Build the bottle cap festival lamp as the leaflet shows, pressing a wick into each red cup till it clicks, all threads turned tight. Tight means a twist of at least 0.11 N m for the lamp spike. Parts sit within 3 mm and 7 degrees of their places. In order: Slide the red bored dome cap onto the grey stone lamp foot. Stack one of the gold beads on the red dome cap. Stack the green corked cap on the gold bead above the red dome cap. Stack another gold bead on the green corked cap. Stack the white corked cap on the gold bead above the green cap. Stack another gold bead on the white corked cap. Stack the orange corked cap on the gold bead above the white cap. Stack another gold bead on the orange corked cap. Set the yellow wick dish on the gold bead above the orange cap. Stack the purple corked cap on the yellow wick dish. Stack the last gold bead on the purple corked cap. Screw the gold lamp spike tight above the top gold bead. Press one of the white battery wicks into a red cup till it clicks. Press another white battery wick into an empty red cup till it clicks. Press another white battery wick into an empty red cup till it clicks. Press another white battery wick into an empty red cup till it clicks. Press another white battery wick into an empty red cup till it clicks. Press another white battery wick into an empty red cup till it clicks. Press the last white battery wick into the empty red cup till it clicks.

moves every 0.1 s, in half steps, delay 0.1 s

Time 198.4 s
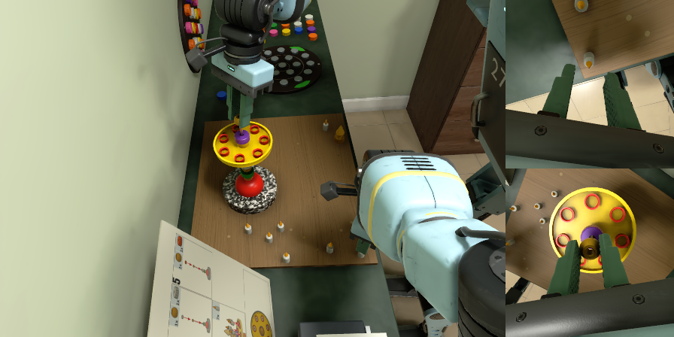C550 R486619376485598485431500572021e540574445 L546664334501600501552499585032e546568267

R500530500
R500528500
R500520500500500500516
R500510500
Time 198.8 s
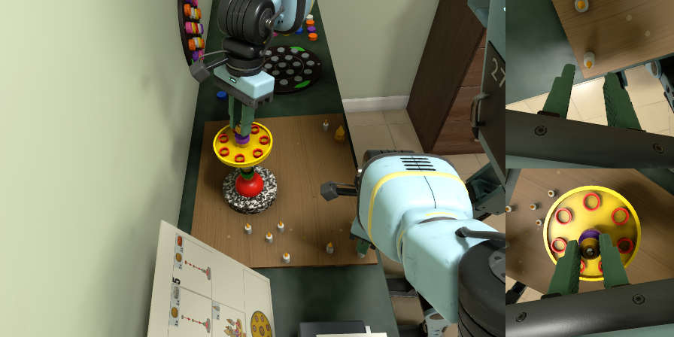C550 R485625376485598485431500572021e540578446 L545664334501600501552499585032e546568267

R500504500
hold
hold
hold
R519496515500496500500
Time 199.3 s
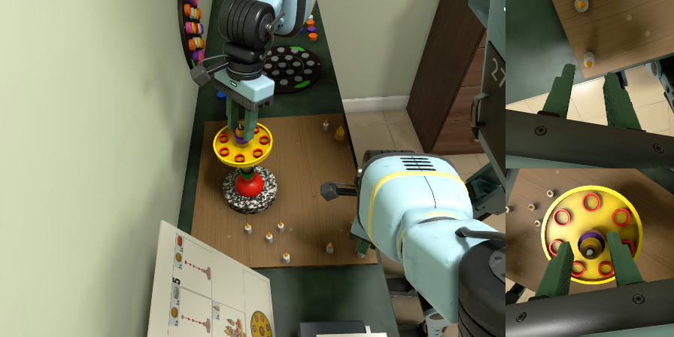C550 R485626376485598485431500572037e540578446 L545664333501600501552499585032e546568267

R539492532501490499507
R560496553503482497500
R577510561504474496500
R587528563506470494500
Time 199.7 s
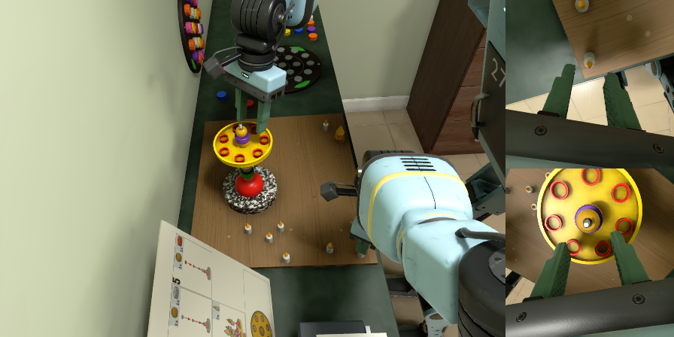C550 R495626384487598486424500565044e543579460 L545664333501600501552498585032e546568267

R590542560507470493500e532512573
R588550556508470494500
R587552554508468494500
R587556554507468496500
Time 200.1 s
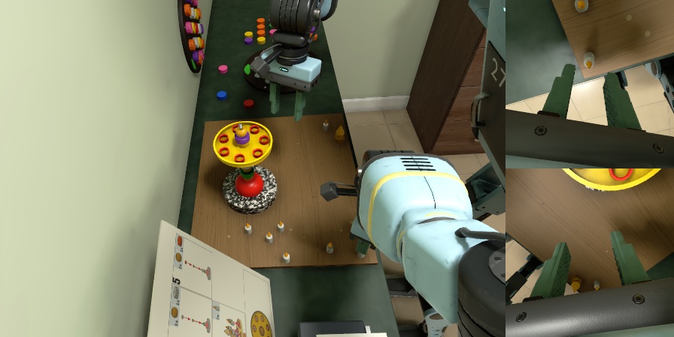C550 R512633395493599488413500549044e549581471 L545664333501600501552498585032e546569267

R587556554507470496500
R584556554508470497500
R584556554508470497500
R578562549508470497500
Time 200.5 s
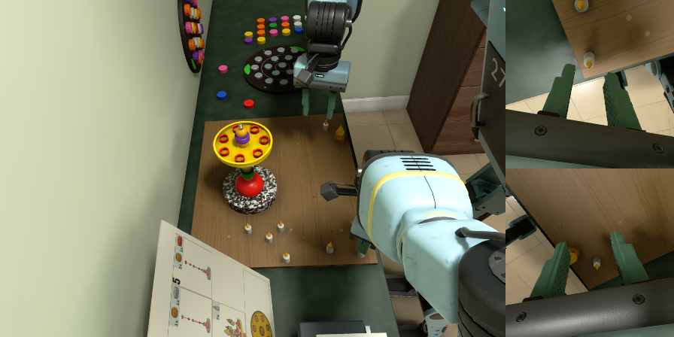C550 R530645407497600492404499528044e557586483 L546664334501600501552498585032e546568267

R567564543508470497500
R546560531508474497500e519516515
R523548517506480497500
R509526506503488500500
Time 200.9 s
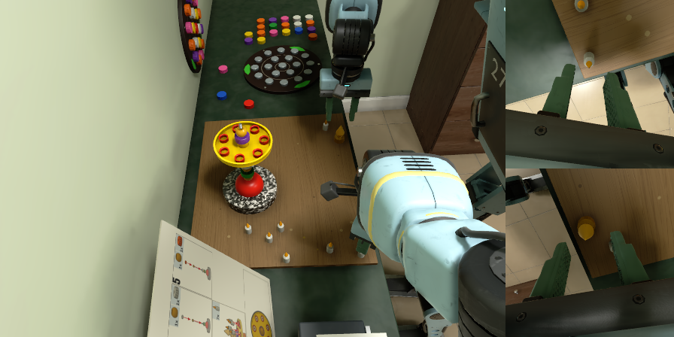C550 R544658416500600498400500507044e564591490 L546664334501600501552499585032e546568267

R501510501
R500500500
hold
R500504500
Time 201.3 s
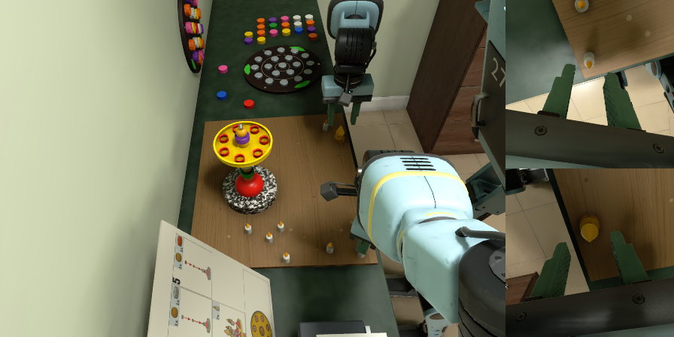C550 R545662417500600499400500502044e565592490 L545664333501600501552499585032e546568267

R499524499500502500500
R500548497
R501558499
R501554501
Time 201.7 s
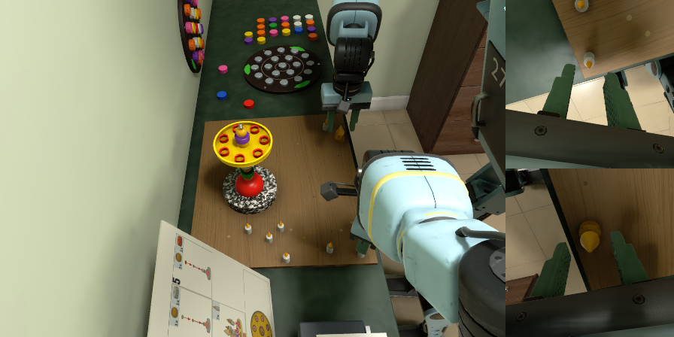C550 R545668416500600499400500502044e565595489 L546664333501600501552499585032e546568267

R500540500500500500500
R500524500
R500510500
R500504500
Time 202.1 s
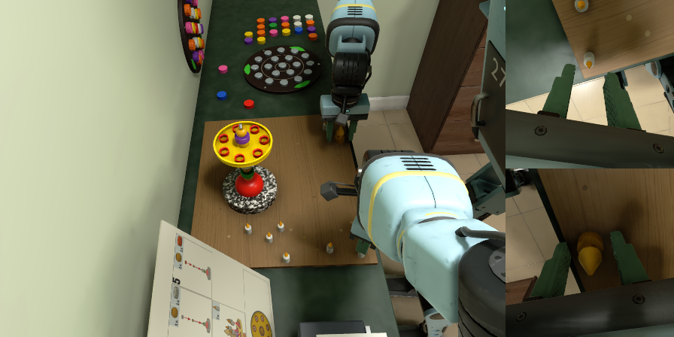C550 R545676416500600499400500503044e565599488 L545664333501600501552499585032e546568267

hold
hold
R500500500500500500460
R500500500500500500460
R500500500500500500462
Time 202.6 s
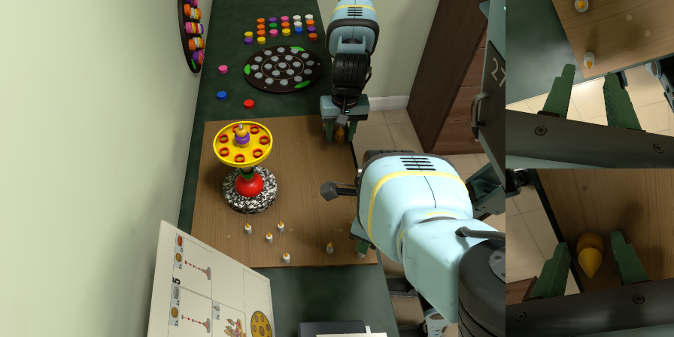C550 R545676416500600499400500503038e565600488 L545664333501600501552499585032e546568267

hold
hold
hold
R497476497500496500500
R490450496500492500500
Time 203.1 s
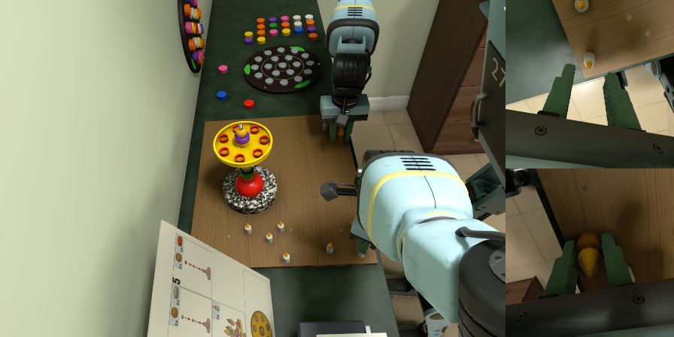C550 R545676416500600499400500502026e565600488 L545664333501600501552499585032e546568267

R473426488500482500500e479456493
R456416479501470499500
R439414471501464499500
R427418466500464500500
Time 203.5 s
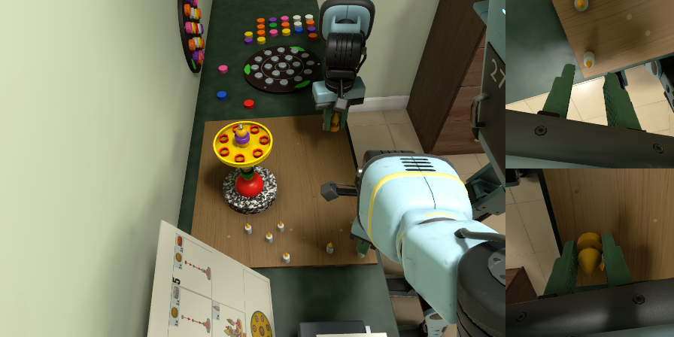C550 R538660413500600500401500486026e561592487 L546664333501600501552499585032e546569267

R422426463500464500500
R419432463500464500500
R418432461500464500500
R418432461500464500500
